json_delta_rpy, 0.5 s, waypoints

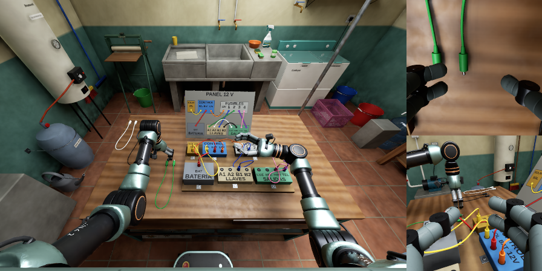R 555 -155 230, 31 95 -4, 95 -31 0, 32, tips 0 -25 146, 12 24 146, -12 24 146. L 583 225 61, 0 0 -100, 1 100 0, 58, tips 0 38 138, 12 -37 138, -12 -37 138. Base. Head 0 48. Camera 133 -1 747, 67 0 -74, 0 -100 0

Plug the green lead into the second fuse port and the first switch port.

{"right": {"position": {"x": -0.1, "y": 0.1, "z": 0.0}, "thumb": {"thumb_x": 0.0, "thumb_y": 0.4, "thumb_z": -0.1}, "index": {"index_x": 0.0, "index_y": -0.4, "index_z": -0.1}, "middle": {"middle_x": 0.0, "middle_y": -0.2, "middle_z": -0.1}}, "left": {"position": {"x": -2.0, "y": -0.7, "z": -46.7}, "rotation": {"roll": 0.1, "pitch": 0.0, "yaw": 3.6}, "grip": 0.47, "thumb": {"thumb_x": 0.0, "thumb_y": 1.1, "thumb_z": 0.0}, "index": {"index_x": 0.0, "index_y": -0.7, "index_z": 0.1}, "middle": {"middle_x": 0.0, "middle_y": -0.7, "middle_z": 0.1}}, "base": {"forward": 0.1, "left": 0.1, "turn_left": 0.0}}
